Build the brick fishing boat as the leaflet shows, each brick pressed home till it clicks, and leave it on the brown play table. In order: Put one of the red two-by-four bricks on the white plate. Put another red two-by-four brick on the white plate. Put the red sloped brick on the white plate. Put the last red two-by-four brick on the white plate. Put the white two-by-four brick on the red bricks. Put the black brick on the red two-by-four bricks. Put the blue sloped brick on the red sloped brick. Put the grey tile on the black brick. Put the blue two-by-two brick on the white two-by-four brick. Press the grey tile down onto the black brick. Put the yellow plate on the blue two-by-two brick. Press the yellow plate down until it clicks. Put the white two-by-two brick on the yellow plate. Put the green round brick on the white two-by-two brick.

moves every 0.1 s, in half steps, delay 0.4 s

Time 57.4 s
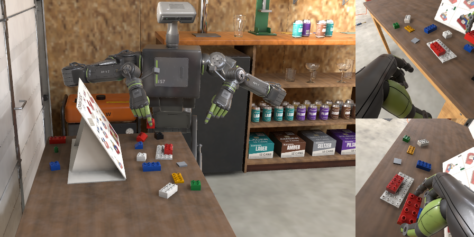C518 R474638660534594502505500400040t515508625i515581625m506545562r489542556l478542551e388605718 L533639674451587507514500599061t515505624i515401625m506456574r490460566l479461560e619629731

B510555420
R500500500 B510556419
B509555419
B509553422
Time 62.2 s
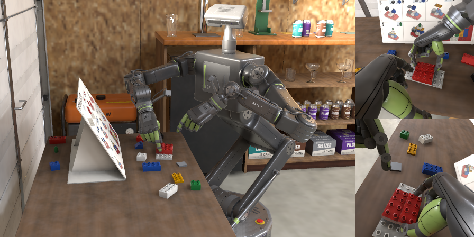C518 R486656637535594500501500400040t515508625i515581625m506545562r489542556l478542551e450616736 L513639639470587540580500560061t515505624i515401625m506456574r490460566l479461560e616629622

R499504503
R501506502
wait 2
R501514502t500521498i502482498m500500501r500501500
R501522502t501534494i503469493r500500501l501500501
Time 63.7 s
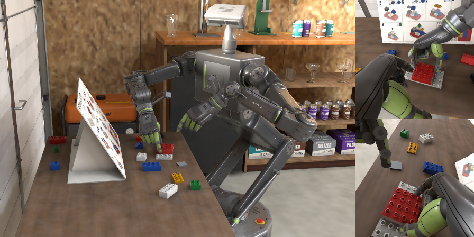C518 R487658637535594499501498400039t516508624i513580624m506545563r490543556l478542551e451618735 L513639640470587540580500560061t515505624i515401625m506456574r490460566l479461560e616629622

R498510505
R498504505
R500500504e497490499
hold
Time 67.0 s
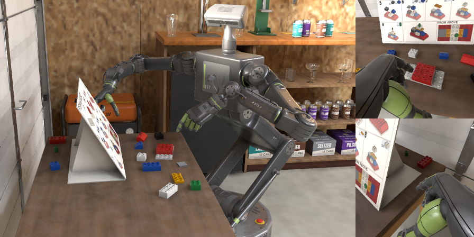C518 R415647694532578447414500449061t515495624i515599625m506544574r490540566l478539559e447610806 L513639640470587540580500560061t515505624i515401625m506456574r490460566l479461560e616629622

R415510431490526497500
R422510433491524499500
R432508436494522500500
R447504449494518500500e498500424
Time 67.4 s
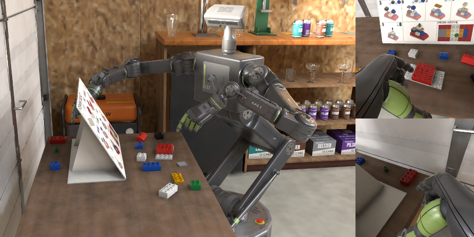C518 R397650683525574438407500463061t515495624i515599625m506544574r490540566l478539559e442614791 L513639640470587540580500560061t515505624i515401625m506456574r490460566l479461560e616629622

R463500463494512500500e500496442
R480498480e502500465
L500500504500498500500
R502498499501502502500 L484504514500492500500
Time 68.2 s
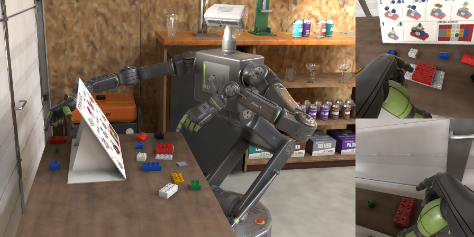C518 R379652667514569429402500481061t515495624i515599625m506544574r490540566l478539559e441616768 L511640641469587540579500562061t515505624i515401625m506456574r490460566l479461560e614630622

L428516559500466500500
L428518559500466500500
L428518559499464503500
L428518559499464503500
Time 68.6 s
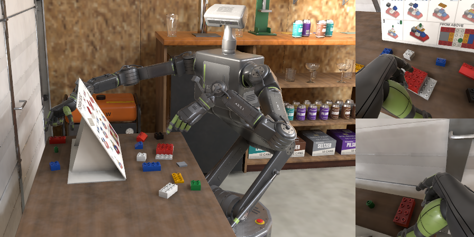C518 R379652667514570429402500481061t515495624i515599625m506544574r490540566l478539559e441616768 L496644652461587531561499579061t515505624i515401625m506456574r490460566l479461560e591641624

L429518556498466501500e390510560
L435518554500468500500e403502561
L441514547500472500500
L454512538500478500500
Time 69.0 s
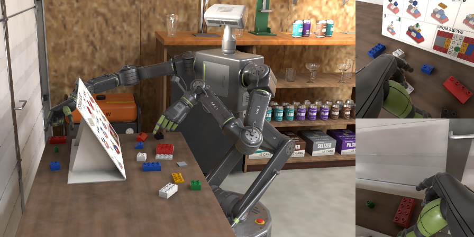C518 R379652667514570429402500481061t515495624i515599625m506544574r490540566l478539559e441616769 L481648663454586521542500591061t515505624i515401625m506456574r490460566l479461560e564648635

L467508527498484501500
L483504513
L497500503501498502500
hold
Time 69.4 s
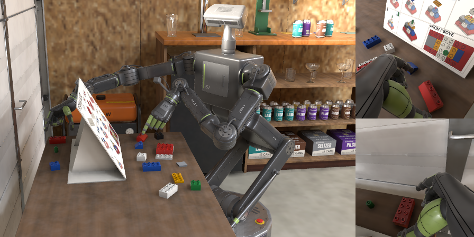C518 R379652667514569429402500481061t515495624i515599625m506544574r490540566l478539559e441616769 L468652673452587511522500598061t515505624i515401625m506456574r490460566l479461560e546648648

hold
L502498499500500500500
hold
hold
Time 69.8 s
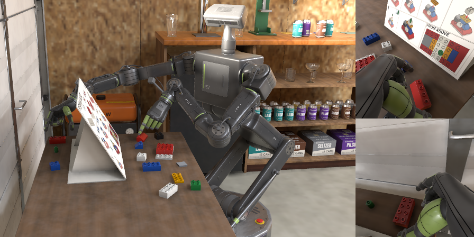C518 R379652667514570429402500481061t515495624i515599625m506544574r490540566l478539559e441616769 L466653674451587509518500598061t515505624i515401625m506456574r490460566l479461560e544648650

R504496499
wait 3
L503514501t500493500i500507500
L503528501500498500500
L503534501t500494500i500506500
L503530501t500494500i500506500
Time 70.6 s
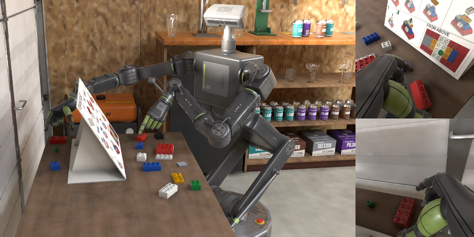C518 R379652667514570429402500481061t515495624i515599625m506544574r490540566l478539559e441616768 L466653674451587509518500598061t515505624i515401625m506456574r490460566l479461560e543648650

L503518501t500494500i500506500
L502504499t500494500i500506500
Lt500495500i500506500
Lt500495500i500506500
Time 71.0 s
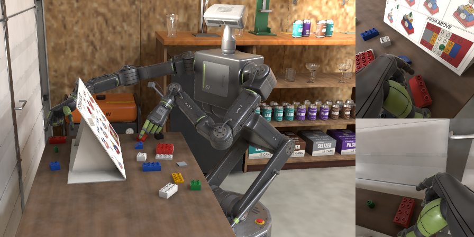C518 R379652667514569429402500481061t515495624i515599625m506544574r490540566l478539559e441616768 L466660675451587509517500598049t515497624i515410625m506456574r490460566l479461560e546651651

Lt500499500i500502500
Lt501493500i501506500m500500499r500500499l500500499
Lt501487500i501512500m500500497r500500497l501500497
Lt501484499i501515499
Lm500500497r500500497
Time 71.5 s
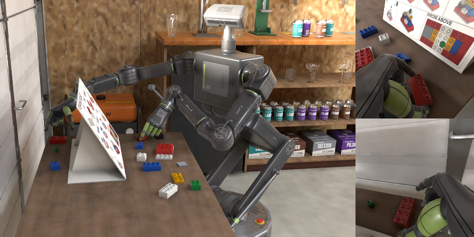C518 R379652667514569429402500481061t515495624i515599625m506544574r490540566l478539559e441616768 L466660675451587509517500598040t515491624i515416625m506456574r490460565l479461559e547652651

Li501516499m500500497r500500497l501500497
L502494499m500500497
L504476499500506500500m500500497r500500497e495486487
L504454494500514500500m500500497r500500497l500500498e495476476
L511444479500524500500e511474460
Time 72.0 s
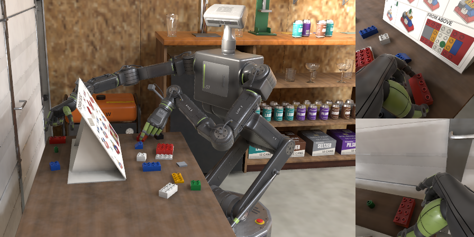C518 R379652667514569429402500481061t515495624i515599625m506544574r490540566l478539559e441616768 L466660675451587509517500598039t515490624i515417625m506456570r490460562l479461556e547652651

L517448464500534500500t500485499m500500497r499499498l500499498e531470440
L521458454500538500500e549468431
L521464447500538500500m500500497e561472433
L524470444501538502500m500499498r500499499l500499499
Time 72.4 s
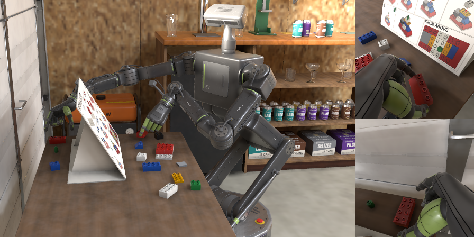C518 R379652667514569429402500481061t515495624i515599625m506544574r490540566l478539559e441616768 L467651672452587515530500595039t515490624i515417626m506456566r491460558l479461553e547648646

L526474444501540502500
L526482444500540500500
L525486442500538500500t501484499r500498499l500499499
L525490440500538500500
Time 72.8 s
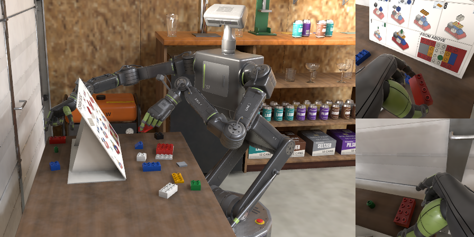C518 R379652667514569429402500481061t515495624i515599625m506544574r490540566l478539559e441616768 L472644661458587528556500583039t515491624i515417626m506456563r490459557l479459552e559642632

L527494439500538500500
L527498439501538502500
L525502440503538501500
L525506440500538500500
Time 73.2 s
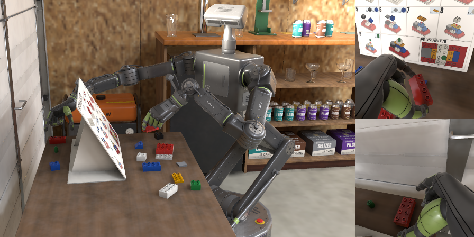C518 R379652667514569429402500481061t515495624i515599625m506544574r490540566l478539559e441616769 L476642650467587538575500566039t515490624i515417626m506455563r490458556l478458551e574637624

L524508442500538500500
L524514444501540502500
L523520447501540502500
L522526449498538501500
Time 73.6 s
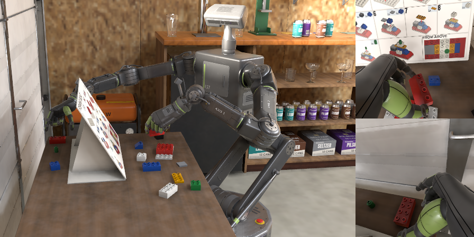C518 R379652667514570429402500481061t515495624i515599625m506544574r490540566l478539559e441616769 L482643637478586546591500542039t515490624i515417626m506455563r490457556l478458551e584634620

L519530454498538501500
L515536467500532500500
L508538482500522500500
L504524492497512499500
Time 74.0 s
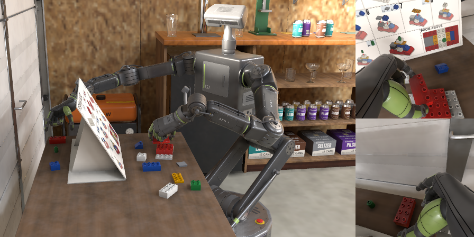C518 R379652667514570429402500481061t515495624i515599625m506544574r490540566l478539559e441616769 L487647626492586551599501515039t515490624i515417626m506455563r490457556l478458551e584632620

hold
hold
hold
R502508493500498500500t500506500i501495500 L500502506
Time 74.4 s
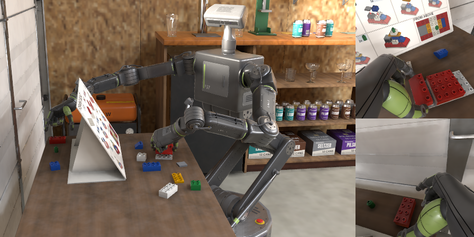C518 R379652667514570429402500481061t515495624i515599625m506544574r490540566l478539559e441616769 L489655621501586552600501498039t515490624i515417626m506455563r490457556l478458551e580633620

R500520483 L500506513503500501500
R502524478t500506500i500496500 L500510517504500500500
R504524482t500506500i500495500 L499510515
R505522483t500506500 L500506511502500499500
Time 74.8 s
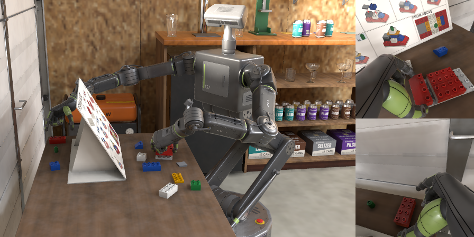C518 R379653666514570430402500480059t515496624i515597626m506544574r490540566l478539559e441617768 L489655621501586551600500497039t515490624i515417626m506455563r490457556l478458551e580633620

R505520485t500506500i500496500 L500504506
R505510490t500506500i500496500
Rt500505500i500495500 L503500501
Rt500505500 L503500501
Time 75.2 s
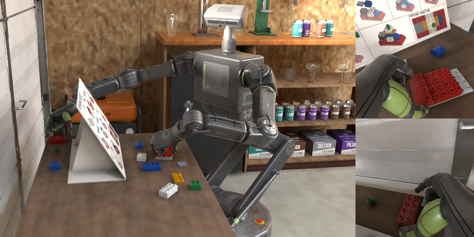C518 R380659662514570430402500480048t515504624i515590626m506544574r490540566l478539559e442619762 L489657624501585553600500497039t515490624i515417626m506455563r490457556l478458551e581635621

Rt500505500i499500500 L501500502
Ri500496500
Rt500509500i500489500m500500497r500500497l501500498 L503502501
Rt500513499i501483499
